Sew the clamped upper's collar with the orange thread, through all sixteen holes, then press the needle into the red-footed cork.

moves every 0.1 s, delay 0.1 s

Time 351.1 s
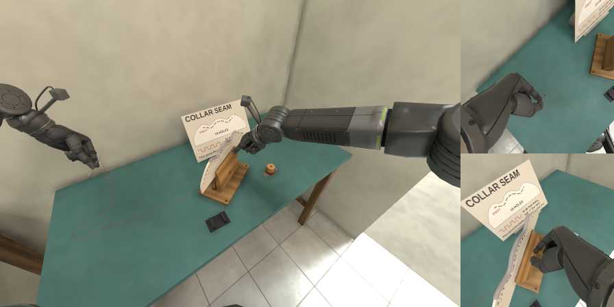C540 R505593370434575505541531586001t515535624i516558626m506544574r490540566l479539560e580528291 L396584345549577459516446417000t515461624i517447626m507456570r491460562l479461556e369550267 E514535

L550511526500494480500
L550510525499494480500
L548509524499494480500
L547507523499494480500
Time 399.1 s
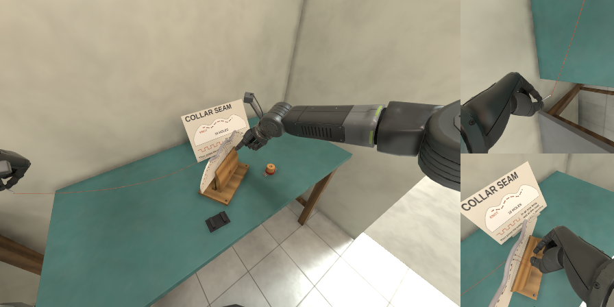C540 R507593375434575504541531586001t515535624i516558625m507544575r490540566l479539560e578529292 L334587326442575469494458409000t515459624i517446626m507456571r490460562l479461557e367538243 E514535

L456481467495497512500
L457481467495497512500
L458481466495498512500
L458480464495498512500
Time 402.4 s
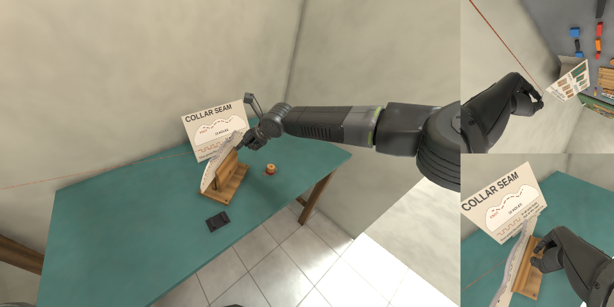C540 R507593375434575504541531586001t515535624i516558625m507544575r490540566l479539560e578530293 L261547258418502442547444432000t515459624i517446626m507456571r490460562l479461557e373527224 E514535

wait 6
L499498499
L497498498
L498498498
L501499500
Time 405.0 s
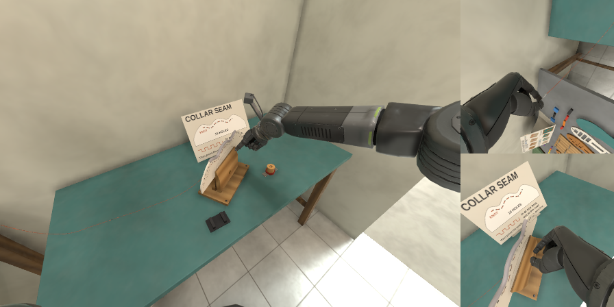C540 R508593375434575504541531586001t515535624i516558625m507544575r490540566l479539560e578530292 L319559305454569443530452418000t515459624i517446626m507456571r490460562l479461557e370527240 E514535

L547515532508495486500
L546515532508495486500
L546516531508494486500
L546516530508494486500
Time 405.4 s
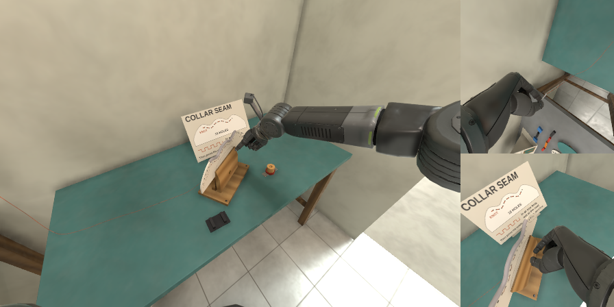C540 R508593375434575504541531586001t515535624i516558625m507544575r490540566l479539560e578530292 L338566319472582449527456414000t515459624i517446626m507456571r490460562l479461557e368533247 E514535

L548516530507494485500
L547515529506494485500
L547514529506494485500
L548514529506494484500
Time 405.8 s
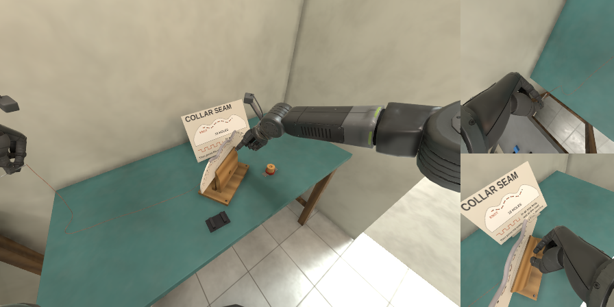C540 R508593375434575504541531586001t515535624i516558625m507544575r490540566l479539560e578530292 L357573331494589456525459413000t515459624i517446626m507456571r490460562l479461557e368540255 E514535

L549513529505494483500
L549513528504494482500
L548512528503493482500
L549512528503493482500
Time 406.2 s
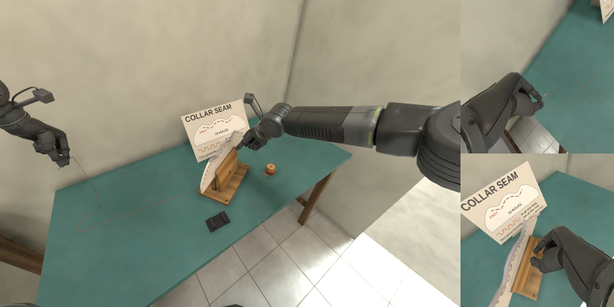C540 R508593375434575504541531586001t515535624i516558625m507544575r490540566l479539560e578530292 L377579343518591462523458412000t515459624i517446626m507456571r490460562l479461557e369548264 E514535

L549511528502494481500
L550511527501494481500
L549510526500494481500
L549509525500494480500
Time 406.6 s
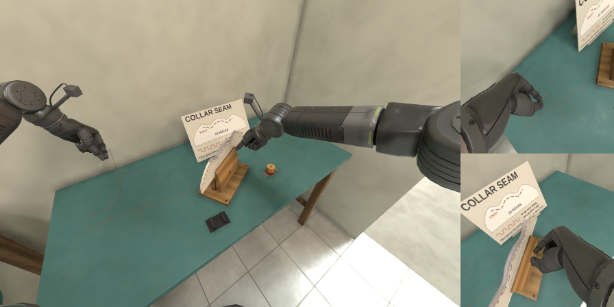C540 R507593375434575504541531586001t515535624i516558625m507544575r490540566l479539560e578530292 L398584355544583466520454413000t515459624i517446626m507456571r490460562l479461557e372556274 E514535

L548509524499494480500
L546508523499495480500
L546507522499495480500
L546507521498495480500
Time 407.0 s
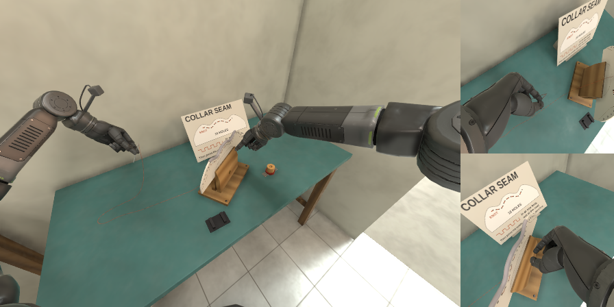C540 R507593375434575504541531586001t515535624i516558625m507544575r490540566l479539560e578530292 L417587365568567469512449415000t515459624i517446626m507456571r490460562l479461557e377564283 E514535

L544506519497495480500
L543506518497495480500
L541505517498495480500
L539505515498496481500
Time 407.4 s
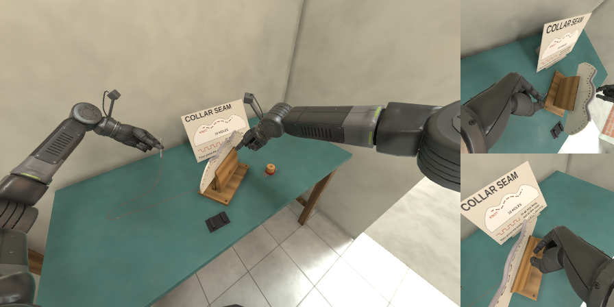C540 R507593375434575504541531586001t515535624i516558625m507544575r490540566l479539560e578530292 L435589373585544472502443418000t515459624i517446626m507456571r490460562l479461557e383573290 E514535

L537504514497496481500e516519510
L535504513497495480500
L533503512497495480500
L532503510497495480500
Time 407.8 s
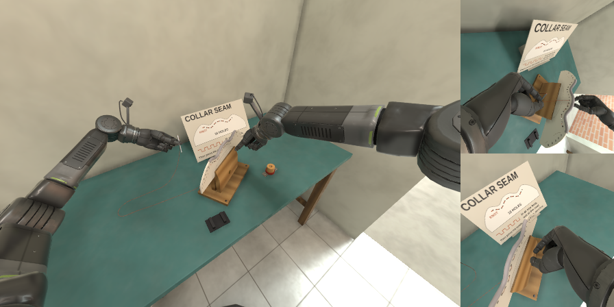C540 R507593375434575504541531586001t515535624i516558625m507544575r490540566l479539560e578530292 L450591380595518476491441420000t515459624i517446626m507456571r490460562l479461557e390581294 E514535

L531503509497495481500
L530503508497495481500
L528502507497495480500
L528503506497494480500
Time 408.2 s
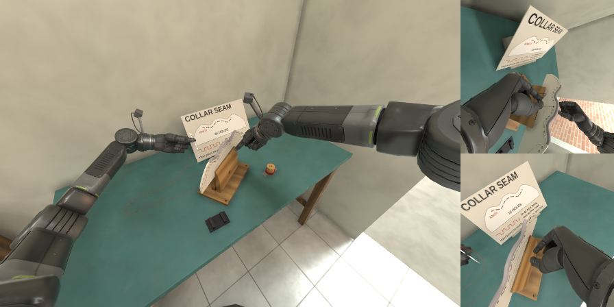C540 R507593375434575504541531586001t515535624i516558625m507544575r490540566l479539560e578530292 L462591384598491482480441422000t515459624i517446626m507456571r490460562l479461557e397591295 E514535

L527503505497494480500
L526502504497494481500
L524502503497494481500
L523502501497494481500
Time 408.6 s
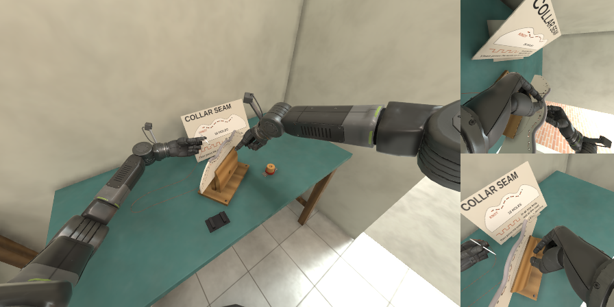C540 R507593375434575504541531586001t515535624i516558625m507544575r490540566l479539560e578530292 L472592387593464491471444422000t515459624i517446626m507456571r490460562l479461557e406601294 E514535

L521501500497495482500
L518500500497495484500
L513500499498496488500
L509500498499497491500
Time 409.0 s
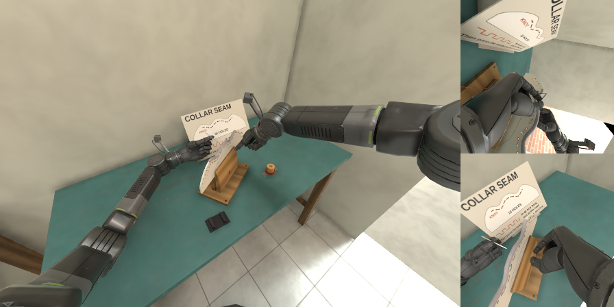C540 R507593375434575504541531586001t515535624i516558625m507544575r490540566l479539560e578530292 L479592388582443499464449422000t515459624i517446626m507456571r490460562l479461557e416611292 E514535

L505499499
hold
hold
hold
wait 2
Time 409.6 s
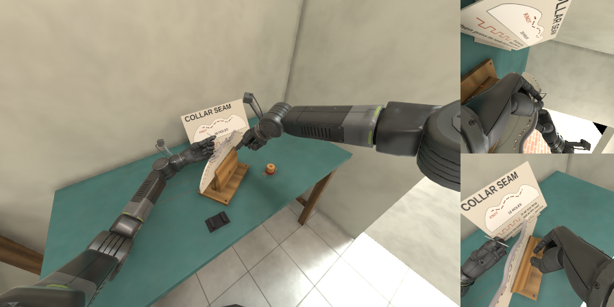C540 R507593375434575504541531586001t515535624i516558625m507544575r490540566l479539560e577530292 L481592388579439501462450422000t515459624i517446626m507456571r490460562l479461557e420614290 E514535

L501498497
L501498496
hold
hold
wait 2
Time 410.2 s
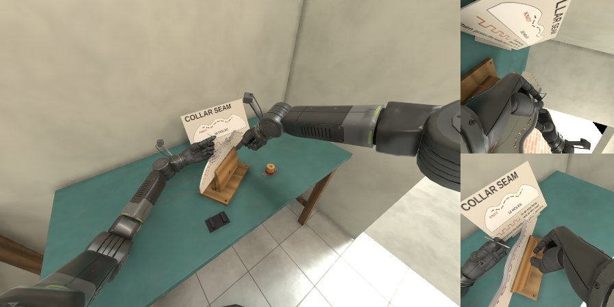C540 R507593375434575504541531586001t515535624i516558625m507544575r490540566l479539560e577530292 L481592387579439501462450422000t515459624i517446626m507456571r490460562l479461557e419614290 E514535

hold
L504500498499500499500
L506501497499500498500
L507502497499501498500
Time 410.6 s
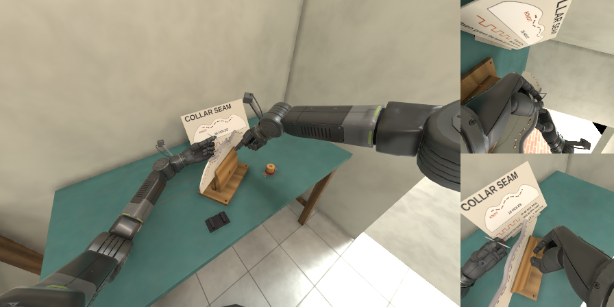C540 R507593375434575504541531586001t515535624i516558625m507544575r490540566l479539560e577530292 L481592387579438501462450422000t515459624i517446626m507456571r490460562l479461557e420614290 E514535

L505501497499501498500
L505500497e499500500
L505500496e498500499
L505499496
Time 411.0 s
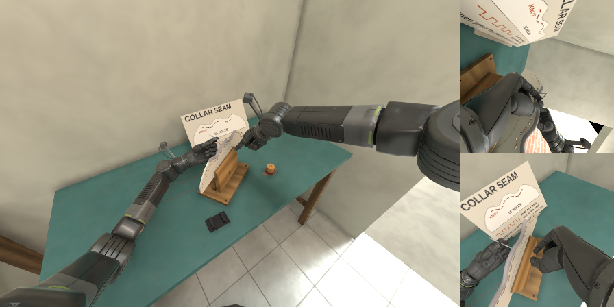C540 R507593375434575504541531586001t515535624i516558625m507544575r490540566l479539560e577530292 L483593386577436501460450423000t515459624i517446626m507456571r490460562l479461557e421615289 E514535

L504499496500500501500
L502501497502502504500
L500501498504504507500
L499501498505506509500
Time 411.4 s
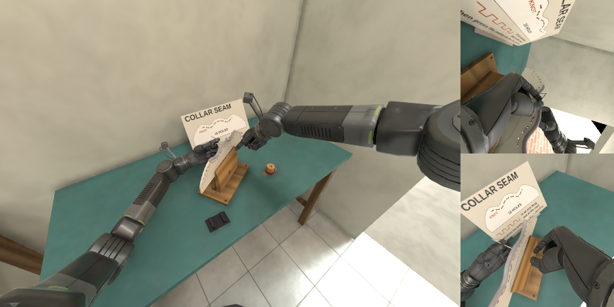C540 R507593375434575504541531586001t515535624i516558625m507544575r490540566l479539560e577530292 L484594385579439499460450423000t515459624i517446626m507456571r490460562l479461557e420615289 E514535

L499501498505507510500
L500500498505507511500
L501499498506507511500
L502499498505506510500
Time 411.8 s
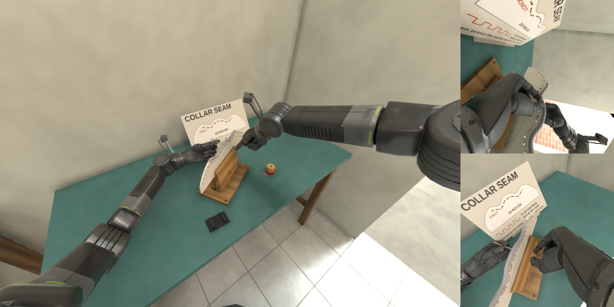C540 R507593375434575504541531586001t515535624i516558625m507544575r490540566l479539560e577530292 L484595385586451488460450423000t515459624i517446626m507456571r490460562l479461557e418610293 E514535

L501498498505506509500
L502498498504505508500
L502497499503504506500
hold
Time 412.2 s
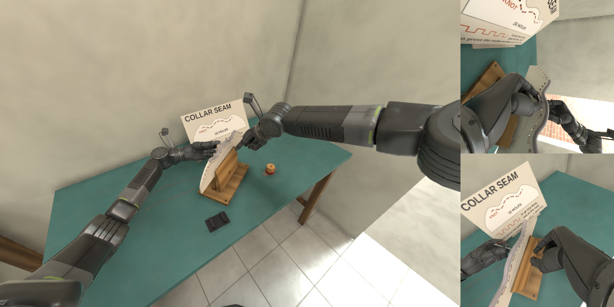C540 R507593375434575504541531586001t515535624i516558625m507544575r490540566l479539560e578530292 L485595384590462478460450423000t515459624i517446626m507456571r490460562l479461557e416606297 E514535

L500498499501500501500
hold
hold
hold
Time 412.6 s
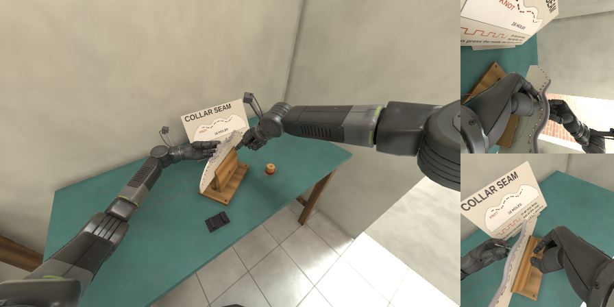C540 R507593375434575504541531586001t515535624i516558625m507544575r490540566l479539560e578530292 L485595384590464477461450423000t515459624i517446626m507456571r490460562l479461557e416605298 E514535

hold
hold
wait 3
R495498501500500498500 L505499497
R489498504498499496500 L508499495
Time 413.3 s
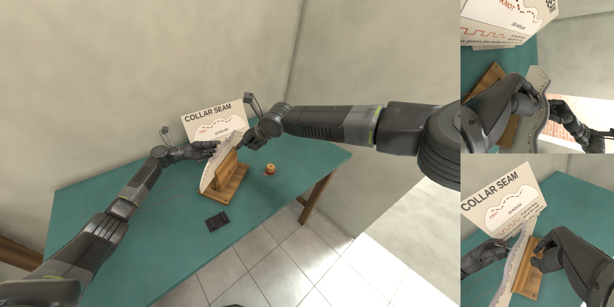C540 R507593375434575504541531586001t515535624i516558625m507544575r490540566l479539560e577530292 L485595384590464477461450423000t515459624i517446626m507456571r490460562l479461557e416605298 E514535

R485498505497498494500 L510499494
R486498505497498494500 L509499494
R488498504498498495500 L509499494
R490498503499499496500 L507499495
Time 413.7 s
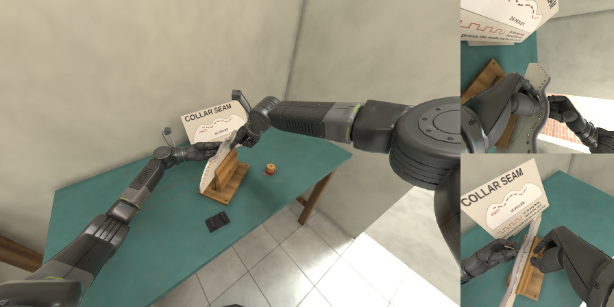C540 R502593377440580500541531586001t515535624i516558625m507544575r490540566l479539560e570531294 L488595382590464477461450423000t515459624i517446626m507456571r490460562l479461557e417606297 E514535

R493498502499499497500e487509504 L506498496
R496498500e495510503 L504498497
R499499499
hold
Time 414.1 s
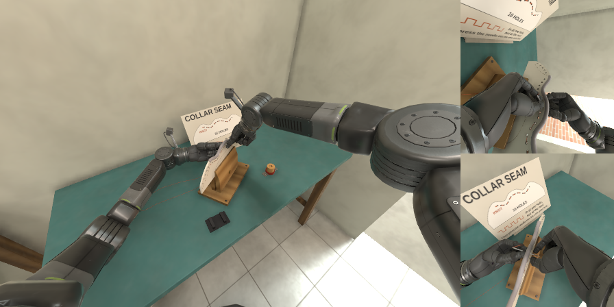C541 R499593378443582498541531586001t515535624i516558625m507544575r490540566l479539560e565534295 L490595381590464477461450423000t515459624i517446626m507456571r490460562l479461557e417606297 E514535

hold
hold
hold
hold
R501498498
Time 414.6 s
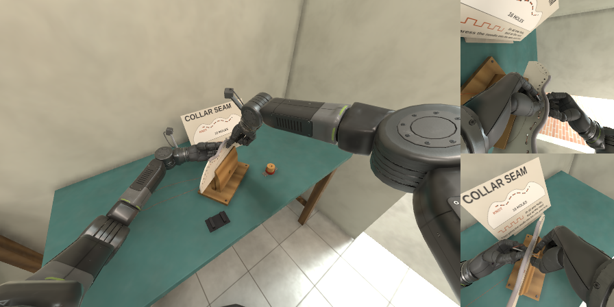C541 R499593378443582498541531586001t515535624i516558625m507544575r490540566l479539560e565534295 L490595381590464477461450423000t515459624i517446626m507456571r490460562l479461557e417606296 E514535

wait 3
Rt500504500i500496500
hold
Rt500504500i500496500
Rt500504500i500496500
Rt500504500i500496500
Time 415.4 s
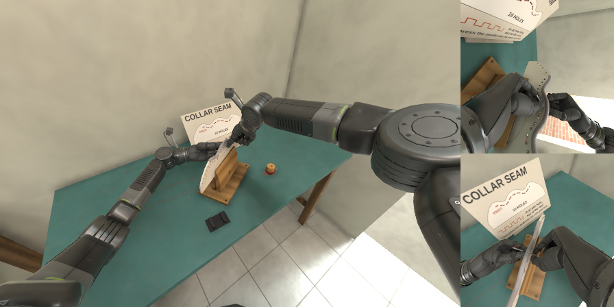C541 R499592378443582498541531586000t515538624i516555625m507544575r490540566l479539560e566534295 L490595381590464477461450423000t515459624i517446626m507456571r490460562l479461557e417606296 E514535

Rt500501500i500499500
Rt501502499i501496498m500500498r500500499l500500499
Ri501497498m500500497r500500498l500500498
Rm500500497 Lt500497499i500502499
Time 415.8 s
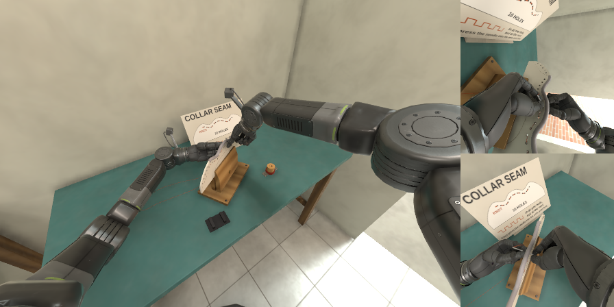C541 R499592378443582498541531586000t515539625i516553626m507544574r490541566l479539560e566534295 L490595381590464477461450423000t516459624i517446626m507456571r490460562l479461557e417606296 E514535

Rt500503499i500500499r500500498l501501498 Lt500501500i500499500m500500501r500500502l500500501
Lt499504500i499497500m499500503l500500502
Lt499505500i499496500
Lt500504500i499496500m500500502r500500502l500500502
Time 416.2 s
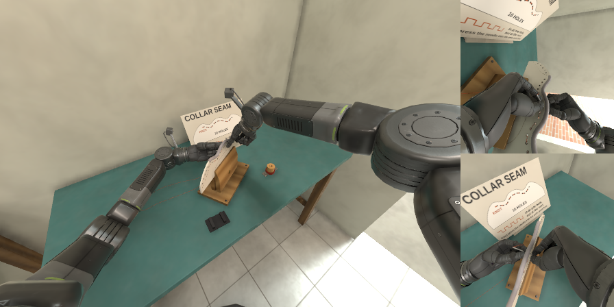C541 R499593378443582498541531586000t515538624i517552626m507544571r490541563l479540557e566534295 L490595381590464477461450423000t515461624i517445626m506456572r491460564l479461558e417606296 E514535

Li499496500
Li499496500
hold
R502499497501500498500 L499499499t499502501i499497501
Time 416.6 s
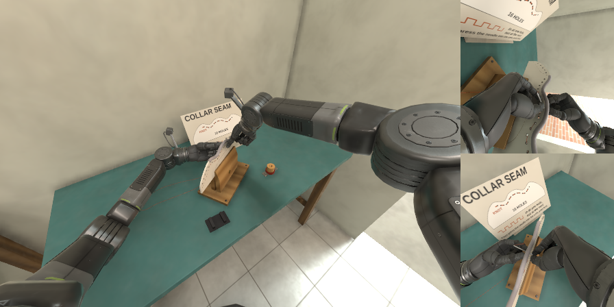C541 R499592378443582498541531586000t515538625i517552626m507544571r490541563l479540557e566534295 L490595381590464477461450423000t515463624i516443625m506456574r491460566l478461560e417606296 E514535

R506499495503500496500 L496500500
R508499493505500493500e506496498 L492501501t499502500
R511500493506499490500e506498499 L490503501t500500499i500501500
R510501493507499488500e505498498 L490504500t500499500
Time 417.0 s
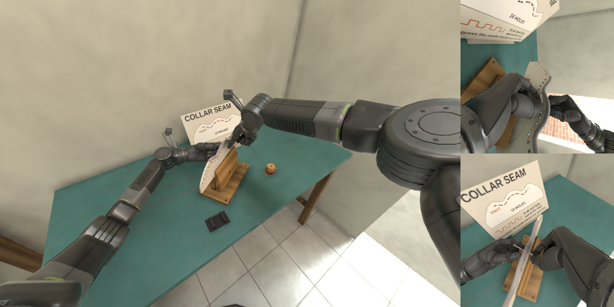C541 R501593377447585501543526587000t515538625i517551625m507544571r490541563l479540557e567532295 L488596382590464477460450423003t515465625i515440626m506456574r491460566l478461560e416606296 E514535

R510502493508499487500e503498499 L491505500i500502500
R507501494508499489500e504501499 L493503500
R505501495506499492500e502502500 L496503499
R504501497503499495500t500502499e499502501 L498501498
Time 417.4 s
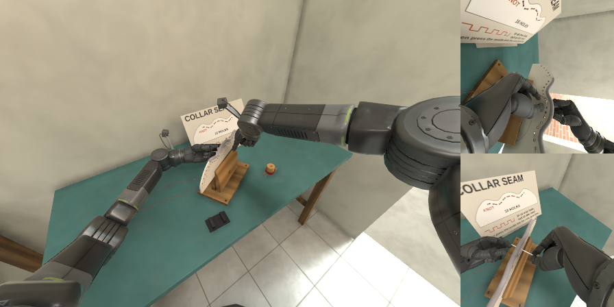C540 R505594375461592509544510589000t515538625i517551625m507544571r490541563l479540557e569532294 L485598382590464477461450423001t515465625i516441626m506456574r491460566l478461560e416606296 E514535

Rt500501500e500502500
Rt500499500
Rt500499500i499503501
Rt500499499i499504501
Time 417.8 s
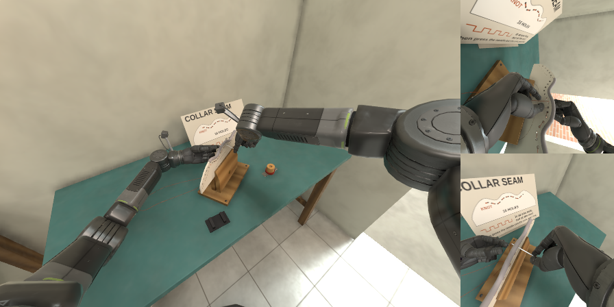C540 R506595375465593512544505590000t515536625i517550625m507544571r490541563l479540557e569532294 L484599382590464477461450423000t515464625i516442626m506456574r491460566l478461560e416606296 E514535

Rt500498499i499505501
Rt500496500i499509501m500500501r500500501l500500501
Ri499508500m500500502r500500502
Rt500499500i499507500m500500502l500500502
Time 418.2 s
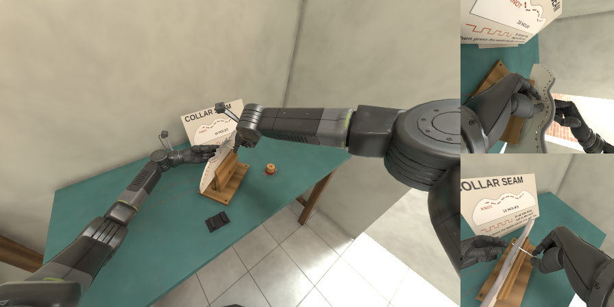C540 R506595375465593511544505590000t515533624i517552626m507544571r490541563l479540557e569532294 L484599382590464477461450423000t515464625i516442626m506456574r491460566l478461560e416606296 E514535

Rt500502500m500500502r500500502 L501499499
Rt500503500l500499501
Rt500503500
R497498500500500498500
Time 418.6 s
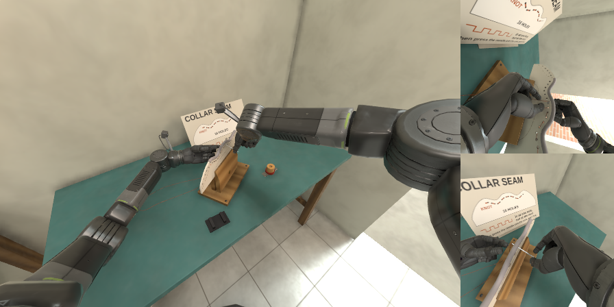C540 R506595375465593511544505590003t515533625i516559626m507544574r490540566l479540559e569532294 L484599382590464477461450423000t515464625i516442626m506456574r491460566l478461560e416606296 E514535

R490496504498500494500e479508505
R484495506496499491500e469514507
R484497506496499492500e469515506
R489497504497499494500e475511504
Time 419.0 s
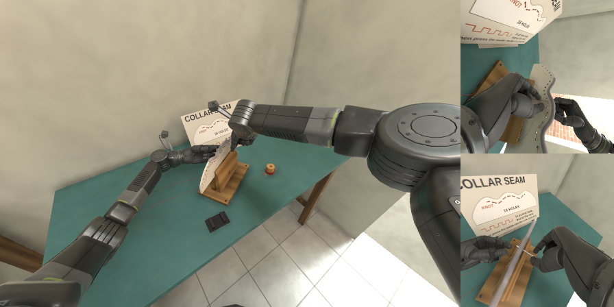C540 R502594377472596509544505590001t515535624i516559626m507544574r490540566l479539559e563534296 L484599382590464477461450423000t515464625i516442626m506456574r491460566l478461560e416606296 E514535

R493497502498499495500e481509502
R497498500
R499498499500500499500
R501499499
